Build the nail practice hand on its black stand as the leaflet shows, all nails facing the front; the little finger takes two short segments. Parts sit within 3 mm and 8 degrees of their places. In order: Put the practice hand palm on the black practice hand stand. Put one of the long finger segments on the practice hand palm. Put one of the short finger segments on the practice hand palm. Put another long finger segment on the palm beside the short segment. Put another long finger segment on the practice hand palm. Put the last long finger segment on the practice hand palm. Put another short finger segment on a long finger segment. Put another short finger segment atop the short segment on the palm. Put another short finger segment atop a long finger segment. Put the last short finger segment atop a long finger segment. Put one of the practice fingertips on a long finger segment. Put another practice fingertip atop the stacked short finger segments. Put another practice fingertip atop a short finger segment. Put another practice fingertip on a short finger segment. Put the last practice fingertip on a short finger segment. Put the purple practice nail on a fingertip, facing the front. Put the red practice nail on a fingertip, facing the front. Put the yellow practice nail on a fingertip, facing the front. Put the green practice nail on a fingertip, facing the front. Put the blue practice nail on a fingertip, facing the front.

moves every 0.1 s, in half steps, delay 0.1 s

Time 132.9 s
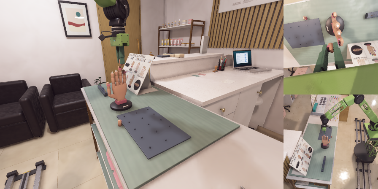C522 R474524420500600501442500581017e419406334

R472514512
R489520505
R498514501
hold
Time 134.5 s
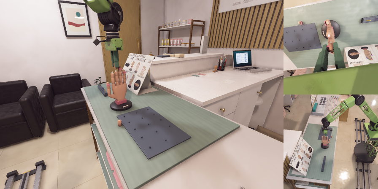C522 R467530423500600500442500581017e416408338

R500512500
R500512500
R500510500
R500510500
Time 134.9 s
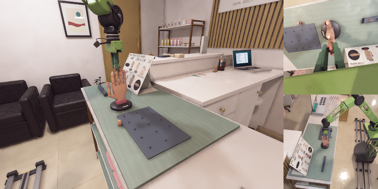C522 R467533423500600500442500581017e417409338

R500510500
hold
hold
R500500500
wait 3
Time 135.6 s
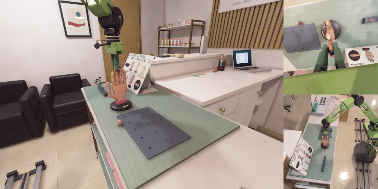C522 R467534423500600500442500581017e417409339

hold
hold
R500500500499500498516
hold
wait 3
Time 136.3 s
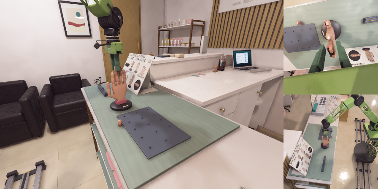C522 R467534423501600500442500581033e417409339

hold
R499478498
R498456494
R491440477500506500500
R485446457500512500500
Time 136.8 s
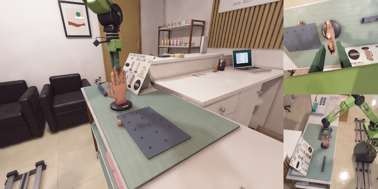C522 R466528422501600500442500582033e415405335

R481486438500516500500
R478534427500518500500
R482568429498520501500
R488570430498522501500
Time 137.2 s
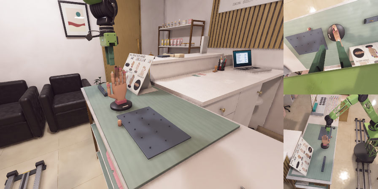C522 R463527410501600500451500587033e412399328

R499574432500524500500
R509576433500526500500
R518574436500526500500
R530574438500524500500
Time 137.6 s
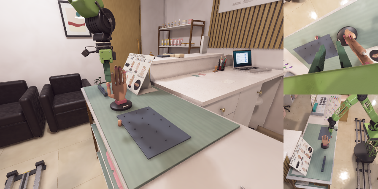C522 R462543396500600500468500595033e416399326

R535574441500522500500
R537574445500520500500
R534574451500518500500
R532572458500516500500
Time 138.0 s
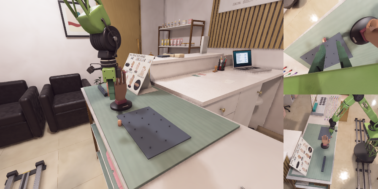C522 R469559383500600500484500599033e425404327

R521566471500510500500
R513556481500506500500
R506542491
R502528496
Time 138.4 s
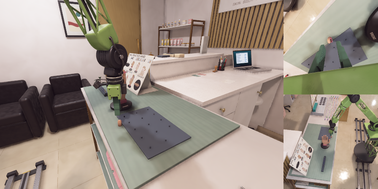C522 R474574376500600500493500600033e436413330

R500514497
hold
hold
hold
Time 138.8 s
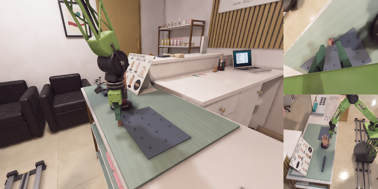C522 R474577375500600500493500600033e437414331

R501514502
R501528502
R501538502500498500500
R500536500
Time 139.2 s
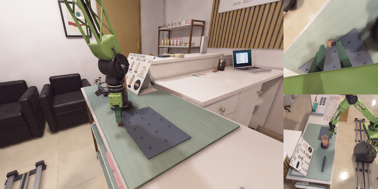C522 R474581376500600500493500600033e438416333

R500530500
R500522500
hold
R500504500
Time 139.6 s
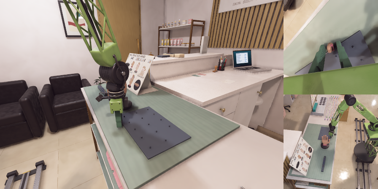C522 R474587375500600500492500600033e440420336

R500500500500500500467
hold
hold
hold
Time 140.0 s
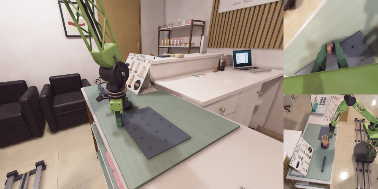C522 R474587375500600500492500600017e441420336

hold
hold
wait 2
R500476500500498500500
R497452502500490500500
